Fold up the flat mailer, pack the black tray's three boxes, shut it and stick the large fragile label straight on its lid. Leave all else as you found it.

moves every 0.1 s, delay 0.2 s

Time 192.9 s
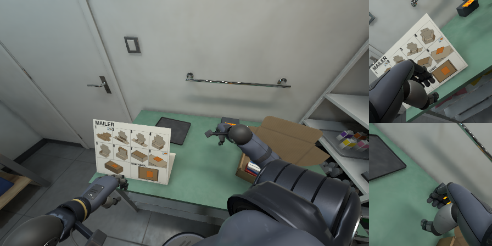C541 R545621359501599515503485599039t515519624i522575626m504574625r488575622l472577610e601611281 L443619293505598520477521405021t515471624i521435625m504435625r488434622l473433609e410626203 E466542

R501500500 L501500500 B500500448
B500500441
R501500500 B500500435
B500500429
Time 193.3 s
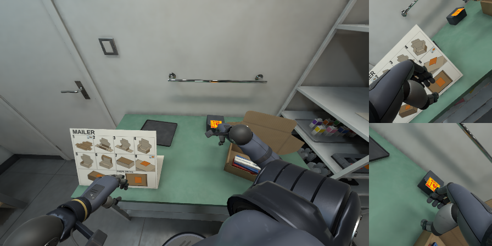C541 R545621359501599515503485599039t515519624i522575626m504574625r488575622l472577610e601611281 L443619293505598520477521405021t515471624i521435625m504435625r488434622l473433609e410626203 E466542

B500500425
L501500500 B500500421
B500500419
B500500419
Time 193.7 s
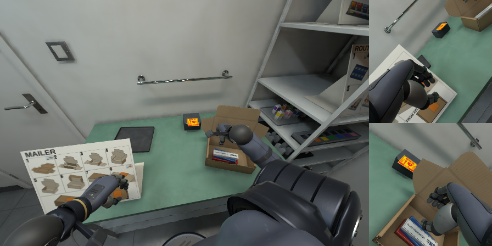C541 R545621359500599515503485599039t515519624i522575626m504574625r488575622l472577610e600611283 L443619293505598520477521405021t515471624i521435625m504435625r488434622l473433609e411626200 E466542

L500500500 B500500420
B500500421
B500500424
B499500428
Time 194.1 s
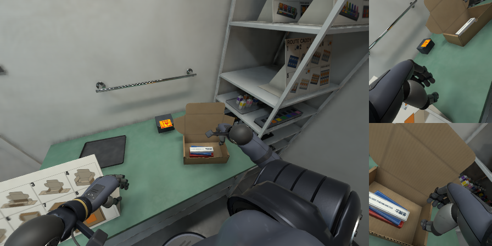C541 R545621359500599515503485599039t515519624i522575626m504574625r488575622l472577610e601611280 L443619293505598520477521405021t515471624i521435625m504435625r488434622l473433609e410626203 E466542

B499500433
B500500440
B500500447
L499500500 B500500455
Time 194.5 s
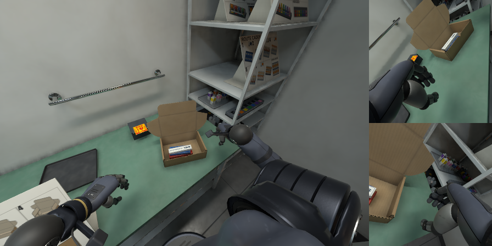C541 R545621359500599515503485599039t515519624i522575626m504574625r488575622l472577610e600611283 L443619293505598520477521405021t515471624i521435625m504435625r488434622l473433609e411626201 E466542

B500500464
R499499500 B500500474
L499500499 B500500483
hold
